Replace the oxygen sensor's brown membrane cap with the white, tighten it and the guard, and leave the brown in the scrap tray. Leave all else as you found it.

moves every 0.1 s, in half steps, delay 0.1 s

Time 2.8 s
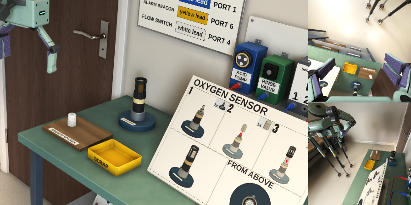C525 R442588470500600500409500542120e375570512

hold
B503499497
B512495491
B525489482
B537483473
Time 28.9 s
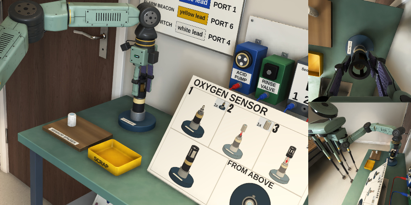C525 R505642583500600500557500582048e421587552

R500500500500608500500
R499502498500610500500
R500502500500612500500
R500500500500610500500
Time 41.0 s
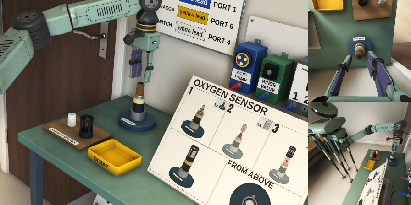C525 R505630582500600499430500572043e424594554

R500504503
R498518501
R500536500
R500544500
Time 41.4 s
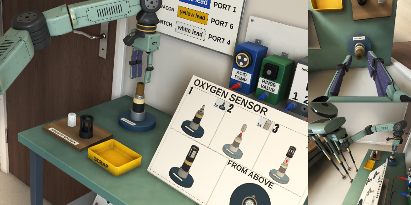C525 R505631583500600500430500572043e423595554

R500540500
R500532500
R500524500
R500514500
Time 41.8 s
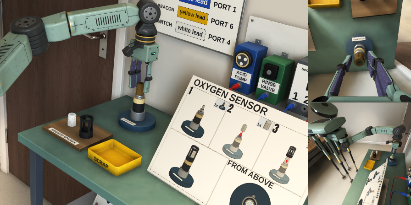C525 R505640583500600500430500572043e422599556

hold
hold
R500500500500500500460
R500500500500500500460
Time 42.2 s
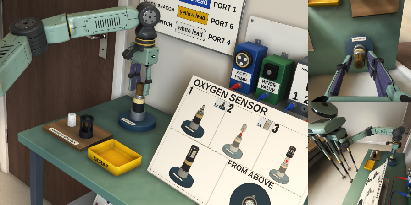C525 R505641583500600500430500572043e421600556

R500500500500500500460
R500500500500500500461
hold
hold
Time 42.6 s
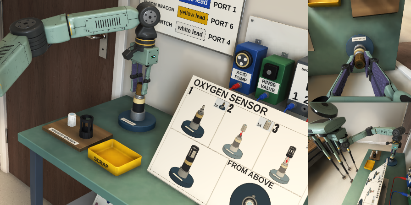C525 R506641583500600500430500572025e421600556

hold
hold
hold
hold
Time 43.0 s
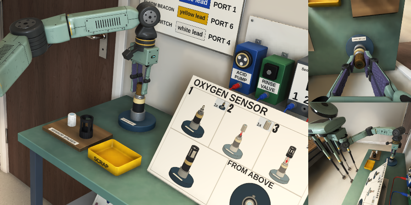C525 R506641583500600500430500572024e421600556

R498500501500456500500
R498498501500412500500
R498498501500392500500
R498498501500388500500
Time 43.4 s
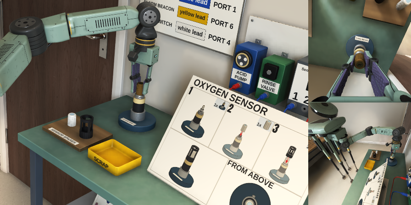C525 R506641583500600500408500539024e421599556

R498498501500390500500
R498498501500392500500
R498498501500392500500
R498498501500392500500
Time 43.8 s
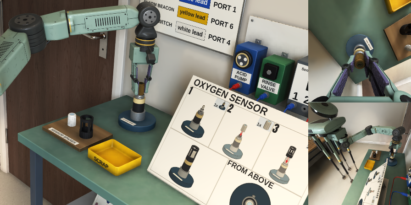C525 R506641583500600500408500461024e421597555

R498498501500392500500
R498498501500392500500
R500498500500392500500
R500498500500392500500
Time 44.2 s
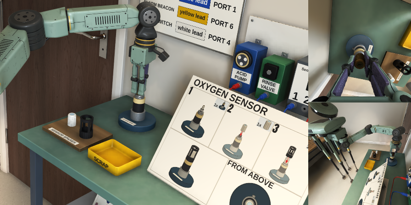C525 R506641583500600500463500407024e420594555

R500498500500392500500
R500498500500392500500
R500498500500392500500
R500498500500392500500
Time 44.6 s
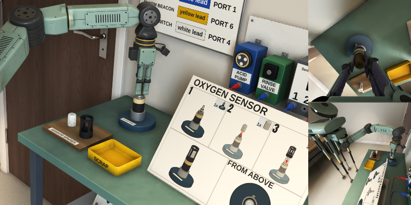C525 R505641583500600500540500408024e421591553

R500498500500392500500
R500498500500392500500
R500498500500392500500e500500500
R500498500500392500500
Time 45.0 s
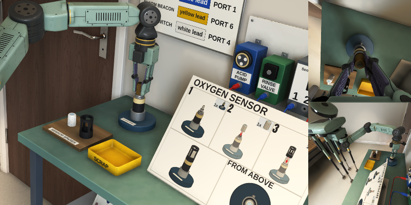C525 R505641583500600500594501465024e421587552

R500498500499394498500
R500498500500394500500e498506501
R500498500500392500500
R500498500500392500500
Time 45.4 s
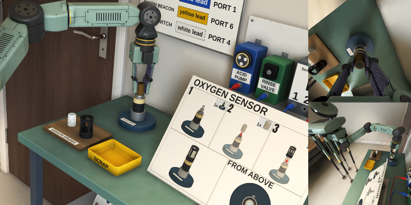C525 R505641583500600500591500542024e421588552

R500498500500392500500e500498500
R501496502500400500500e500508503
R501496502500436500500
hold
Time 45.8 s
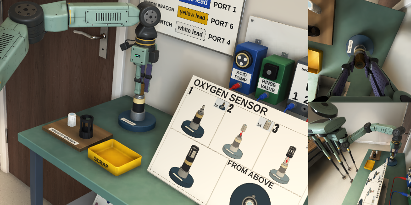C525 R505641583500600500540500592024e421588552

hold
hold
R500500500500500500500
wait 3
R500500500500500500510
R500500500500500500508
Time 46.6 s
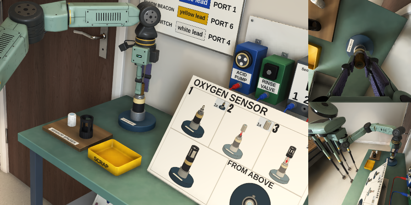C525 R505641583500600500535500594024e421588552

hold
hold
R500500500500518500500
R500498500500558500500
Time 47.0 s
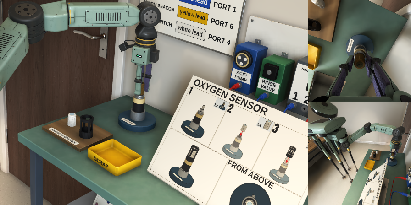C525 R505641583500600500536500593032e421588552

R498496501500590500500
R500498503500604500500
R500500500500606500500
R502500499500608500500
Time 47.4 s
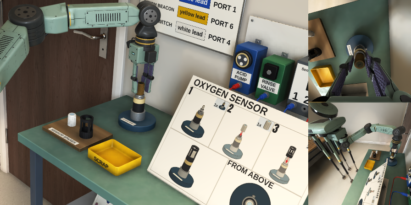C525 R505641583500600500586500552032e421590553

R500500500500606500500
R500500500500606500500
R500502500500608500500
R500502500500608500500
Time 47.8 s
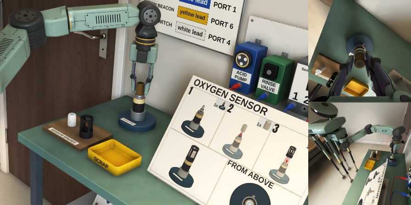C525 R505641583500600500597500476032e421593554

R500500500500610500500
R500500500500606500500
R500500500500606500500
R500500500500608500500
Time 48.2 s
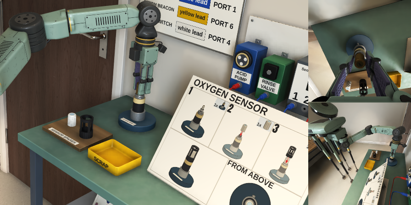C525 R505641583500600500551500414032e421596555

R500500500500608500500
R500500500500608500500
R500502500500608500500
R500502500500608500500
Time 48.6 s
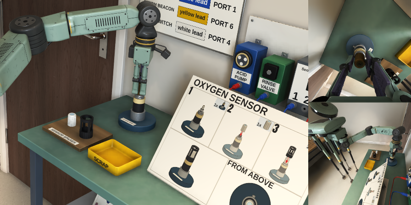C525 R505641583500600500475500403032e421598556

R500500500500608500500
R500500500500608500500
R500500500500608500500
R500500500500608500500e499494498
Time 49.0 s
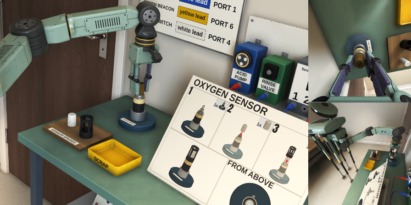C525 R505641583500600500413500450032e421600556

R500500500500608500500
R500500500500608500500
R500500500500608500500
R500500500500608500500
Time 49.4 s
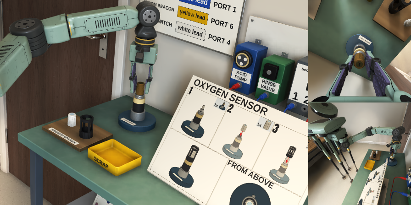C525 R505641583500600500404500526032e421600556

R500500500500592500500
R500500500500552500500
hold
hold
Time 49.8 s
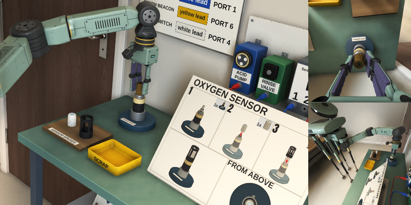C525 R505641583500600500430500572032e421601556

R500500500500498500468
hold
hold
hold
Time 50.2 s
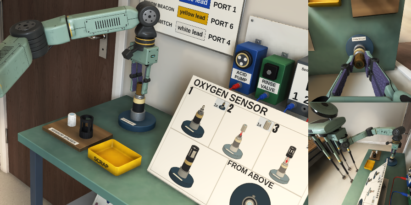C525 R506641583500600500430500571025e421601556

hold
hold
hold
hold
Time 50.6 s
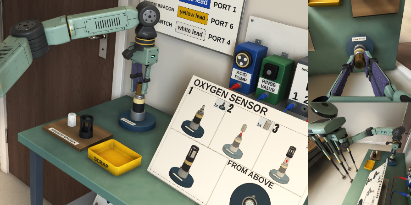C525 R506641583500600500430500571024e421601556

R498500501500484500500
R498500501500444500500
R498500501501408502500
R498500501500394500500
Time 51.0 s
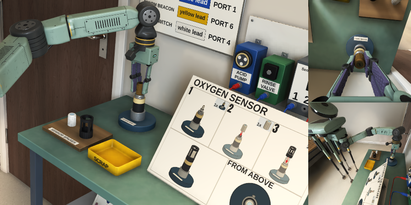C525 R506641583501600500413500550024e421601556

R498500501500392500500
R498500501498390501500
R498500501498392501500
R498500501500392500500
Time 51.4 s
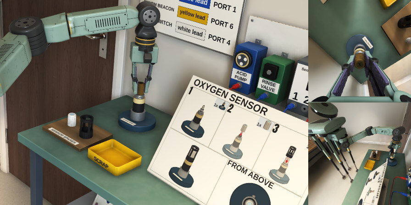C525 R506641583500600500403500474024e421599556

R498500501500392500500
R498500501498392501500
R498500501500392500500
R498500501500394500500
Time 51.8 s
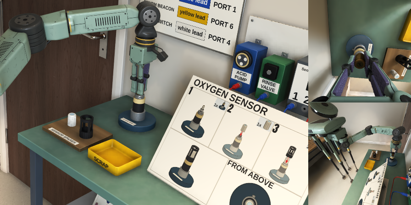C525 R506641583500600500452500413024e421597555

R500500500498394501500
R500500500498392501500
R500500500500392500500
R500500500500392500500
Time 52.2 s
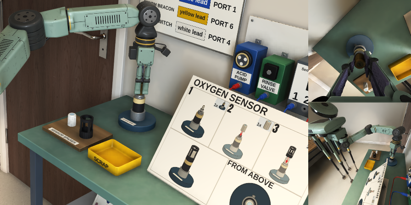C525 R506641583500600500528500404024e421594554

R500500500500392500500
R500500500500392500500
R500500500500392500500
R500500500500390500500
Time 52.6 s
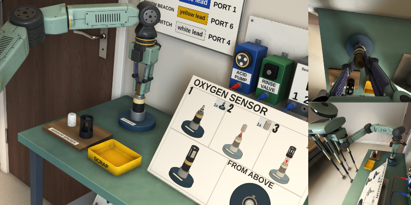C525 R505641583500600500587500452024e421591553

R500500500500392500500
R500500500500394500500
R500500500500394500500e500500500
R500500500500390500500
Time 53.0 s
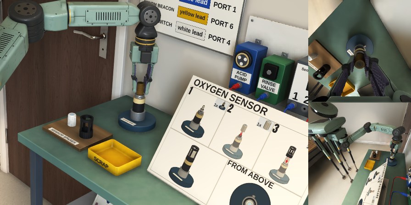C525 R505641583500600500596500529024e421587552

R501500502499394498500e498504501
R501498502500392500500e500508503
R501498502500408500500
R501498502500450500500
